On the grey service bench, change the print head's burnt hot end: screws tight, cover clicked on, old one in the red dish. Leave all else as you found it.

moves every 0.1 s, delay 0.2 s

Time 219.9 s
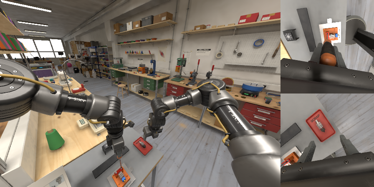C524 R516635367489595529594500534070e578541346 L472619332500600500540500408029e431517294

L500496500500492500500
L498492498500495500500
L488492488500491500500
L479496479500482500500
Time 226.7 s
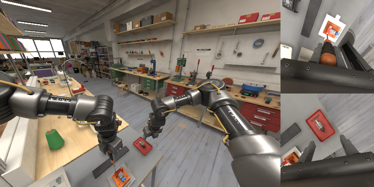C524 R516635367489595529594500534070e578541346 L466618326500600500589500454029e418521294

L501500499500443500500
L501499499500442500500
L501500500500441500500e497508503
L500500500500441500500e501501501
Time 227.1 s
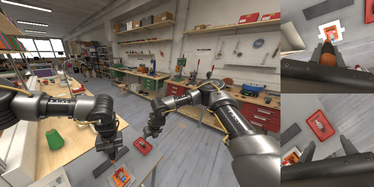C524 R516635367489595529594500534070e578541346 L466617326500600500595500533029e416526296

L500500500500442501500
L500500500500443500500e502499500
L500500500500443500500e501497499
L500499500500443500500
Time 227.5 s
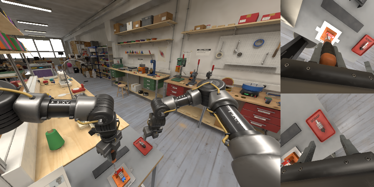C524 R516635367489595529594500534070e578541346 L466618326500600500539500592029e416528297

L500499500500442500500e500500500
L500500500500442500500
L500500500500443500500e501497499
L500501500500446500500e500498499
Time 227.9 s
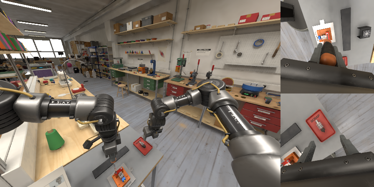C524 R516635367489595529594500534070e578541346 L466618326500600500458500591029e416528297

L500502500500466500500
L500505499500490500500
L500504500500520500500
L499503499500544500500
